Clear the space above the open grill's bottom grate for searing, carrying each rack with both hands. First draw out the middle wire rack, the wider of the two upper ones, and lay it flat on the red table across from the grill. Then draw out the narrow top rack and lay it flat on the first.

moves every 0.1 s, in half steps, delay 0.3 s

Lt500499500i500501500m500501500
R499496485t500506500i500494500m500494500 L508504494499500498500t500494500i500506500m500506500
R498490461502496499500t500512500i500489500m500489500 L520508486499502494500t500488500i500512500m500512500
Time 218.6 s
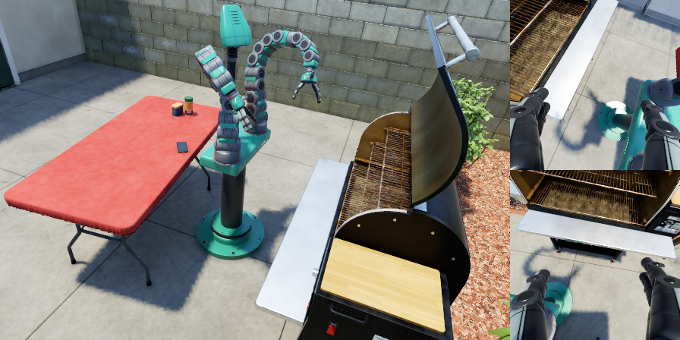C534 R509687622560577479483487402126t500425646i512574647m488574647e445632696 L588687714495582442400496503126t500575645i512426647m488426647e549626801

R500486430503494501500t500511500i500489500m500489500 L533514477498502487500t500488500i500512500m500512500
R504486406504492503500t500510499i500490499m500490499 L545518470498502483500t500490500i500511500m500511500
R511492393503490505500t500507500i500489500m500489500 L553522464497504481500t500493500i500511500m500511500
R517496393500488504500t500506500i500489500m500489500 L555522463496504479500t500495500i500511500m500511500
R526500392498488505500t500505500i500488500m500488500 L552520465498504479500t500495500i500511500m500511500
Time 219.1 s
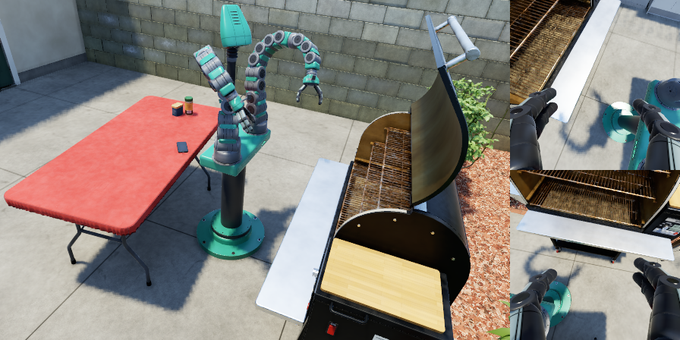C534 R509684612561577482486488402109t500436646i512562647m488562647e445630687 L593689711499581442400502504107t500563646i512438647m488438647e551627799

R532506392498488505500t500506500i500489500m500489500 L551520467498502479500t500494500i500511500m500511500
R539508395496488505500t500507500i500489500m500489500 L550522470498502479500t500493500i500511500m500511500
R542514398494486505500t500508500i500488500m500488500 L552522469498502479500t500492500i500512500m500512500
R546520400492486506500t500509500i500489500m500489500 L551522472498504479500t500491500i500510500m500510500
R548520401489484505500t500509500i500495500m500495500 L549524473498504479500t500491500i500505500m500505500
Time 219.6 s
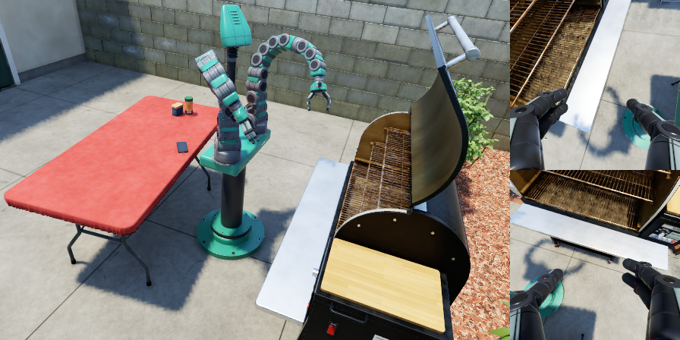C534 R514684584559580490498489401083t500446646i512546647m488546647e452626654 L607695701511579440402519508083t500554646i512454647m488454647e558629791

R550524405488484504500t500509500i500496500m500496500 L548524475498502479500t500491500i500504500m500504500
R553530406487482505500t500509500 L548524475497502477500t500491500
R555532409484482504500t500502499i500496499m500496499 L547526478497502477500t500498499i500504499m500504499
R559536414484480504500t500513498i500488498m500488498 L546528481500502478500t500487498i500512498m500512498
R560538415483480502500t500503500i500501500m500501500 L548526480500502478500t500497500i500499500m500499500
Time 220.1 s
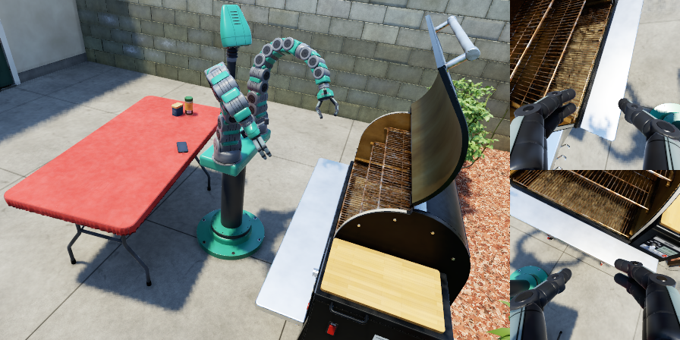C534 R526689558556583493514482403059t500459646i512535647m488535647e467631625 L621701694523575438408537511059t500541646i512465647m488465647e564632784

R564540418480478501500t500510498i500495499m500495499 L549528482500502478500t500490498i500504499m500504499
R566544422480476501500t500498501i500506501m500506501 L552526483499502476500t500502501i500494501m500494501
R567546425478474500500 L551528485500502473500
R569548429477474498500 L551530485500500473500t500504501
R569550433476474497500t500498500 L552532487500500473500
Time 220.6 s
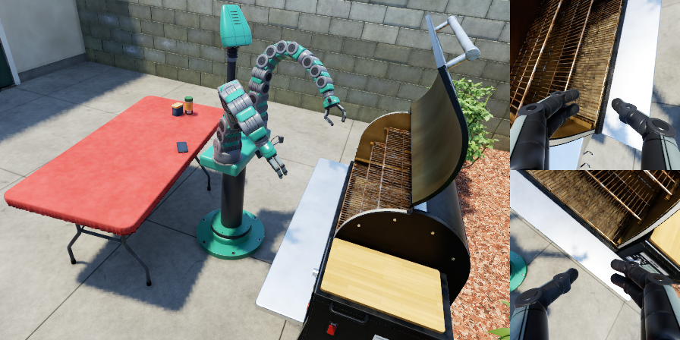C534 R542698535555583492533470411044t500469644i512529646m488529646e484642603 L634708689536569437417555513044t500531645i512470646m488470646e570637778

R569550442475472495500 L551532490501500475500
R569548447474472493500 L550530492501500475500
R568546452476472492500 L549528495499498476500
R569546460475472490500e536554464 L550528497499498476500
R569544467476474488500 L545530500499498476500
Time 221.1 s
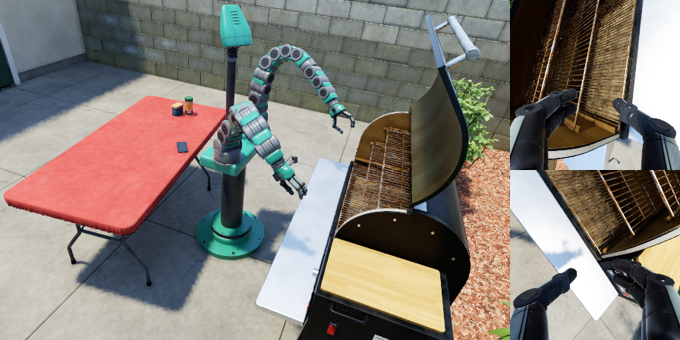C534 R560711518558581490553453430051t500465645i512534647m488534647e500658587 L648715685550559437432572514051t500535646i512466647m488466647e576643772

R571542477477476485500 L542530503502496477500
R578538485478476482500 L541528506503496479500
R580536490480476479500 L543524510503494479500
R584532498482478478500 L543526514503494479500
R584526502483480475500 L539528516503492480500
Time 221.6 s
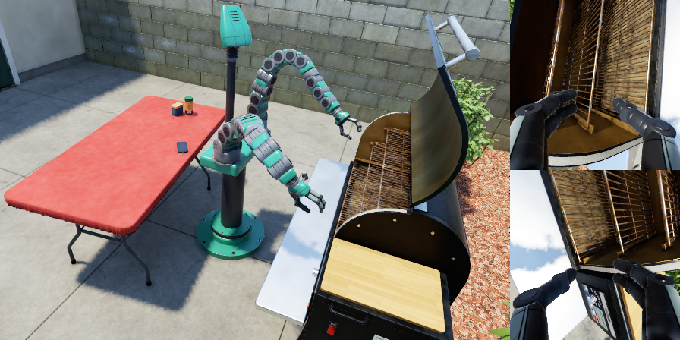C534 R579722509568572489562435456052t500465645i512534647m488534647e511673577 L660722685563547438449585513052t500535646i512466647m488466647e582650765

R576520504483484475500 L534524519504492482500
R559516501487488480500 L526518516503494485500e501518462
R537506502493494486500 L517512512502496490500e501514475
R516504501496498493500 Le500506487
hold
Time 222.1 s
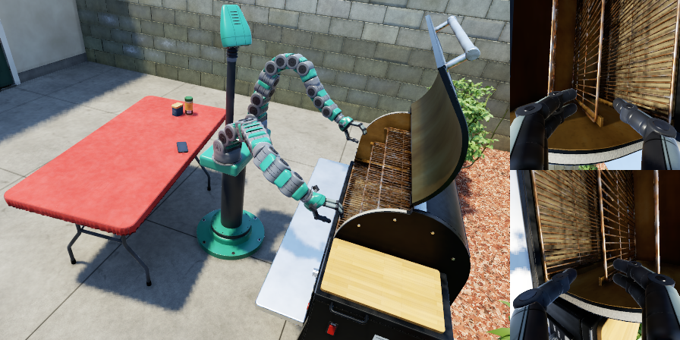C534 R600729509583555492553418478052t500465645i512534647m488534647e520688573 L671729689573537443463592513052t500535646i512466647m488466647e586656755

hold
R503502501 L501504497
R518510500497500495500 L514512488
R540520500495500489500 L530520476501498497500
R562532498492502484500 L546530463500496496500
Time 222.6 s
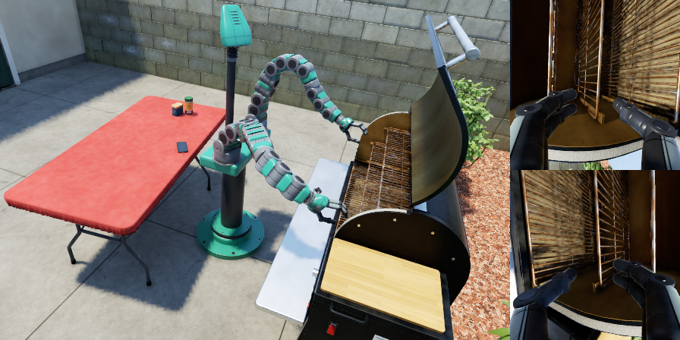C534 R603730509585551493549415481052t500465645i512534647m488534647e521692573 L672729690575535444466593513052t500535646i512466647m488466647e586657752

R576536495492504479500t500503500i500497500m500497500 L558534455499496494500t500497500i500503500m500503500
R583534496492504479500 L566526453498496492500t500496499
R582526494491504482500t500512497i500490498m500490498 L568524452498496492500t500487497i500510498m500510498
R577518492492504484500t500504500i500496500m500496500 L565516456497496490500t500496500i500504500m500504500
R571516491495502485500t500506500i500493500m500493500 L561512460495496491500t500495501i500507500m500507500
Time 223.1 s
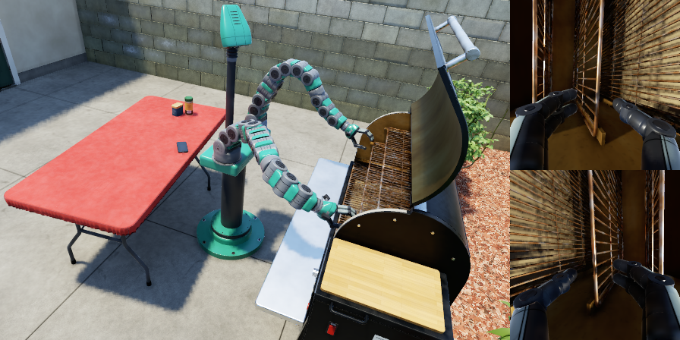C534 R618736508591540489538409485050t500466645i512533647m488533647e528700574 L683736681577533446468594512050t500534646i512467647m488467647e593664742

R563504491495502487500 L553504467496498493500t500498502
R552506492495502491500t500503501i500496500m500496500 L546502472496500493500t500496500i500504500m500504500
R531500495t500504500i500495500m500495500 L529500485t500495500i500505500m500505500
Rt500504500 Lt500494498i500504499m500504499
Rt500507498i500494499m500494499 Lt500485495i500511497m500511497
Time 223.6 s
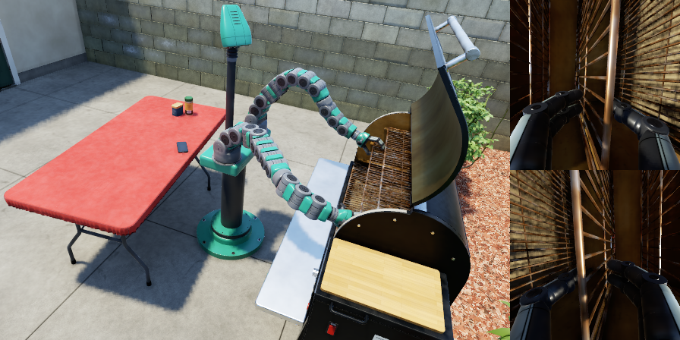C534 R636740506595528486526404490033t500475645i512525646m488525646e541717573 L699740670580527447474596510033t500525646i512476646m488476646e603675730

R500500500t500501500i500499500m500499500 Lt500497500i500503500m500503500
Rt500503500i500496500m500496500 Lt500499502i500502501m500502501
Ri500496501m500496501 Lt500501503i500501502m500501502
Rt500503501 Lt500498501i500503501m500503501
Rt500503501i500495500m500495500 Lt500495500i500505500m500505500
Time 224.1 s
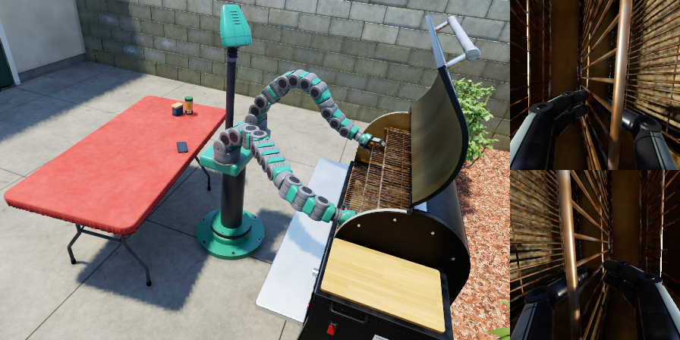C534 R639739505595526485525404491022t500480644i512519646m488519646e544720572 L701740669581525447476597509015t500515643i512483645m488483645e605678729

Rt500504501i500494500m500494500 Lt500495500i500505500m500505500
Rt500505500i500494500m500494500 Lt500495500i500505500m500505500
Rt500506500i500495500m500499500 Lt500495500i500505500m500500499
Rt500506500i500500499 Lt500495498i500504498m500505498
Rt500505500m500501499 Lt500483491i500514493m500515493
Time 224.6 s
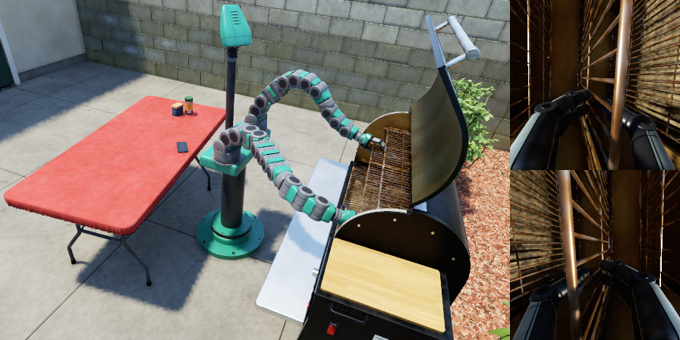C534 R639739505595526485525404491012t500484646i512513647m488514647e544721572 L701739669581525447476597509008t500512645i512487647m488486647e605678729

Rt500506497i500492497m500492497 Lt500473483i500523488m500524489
Rt500517491i500481493m500482493 L500500500t500471480i500525487m500526487
Rt500527482i500473487m500473487
Rt500529480i500473486m500473486 Lt500471481
Rt500530480m500474487
R498502501500500500500
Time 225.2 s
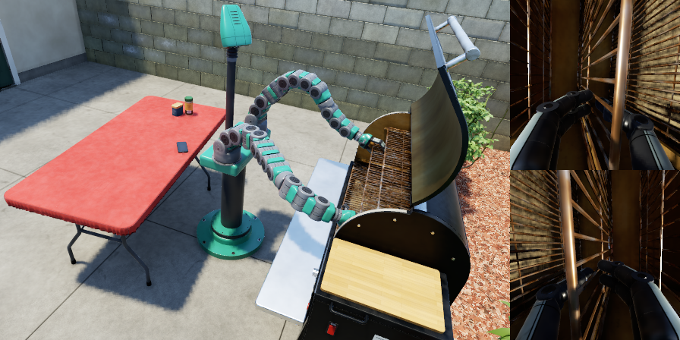C534 R639739505595526485525404491004t500490645i512510646m488512646e544721572 L701740669581525447476597509003t500509645i512489646m488488646e606678729

Rt500529481
hold
hold
R489492505500500500500 L491490505501500497500
R479480508 L479478508500500496500
R463460512502502504500e474430515 L464458514498500496500
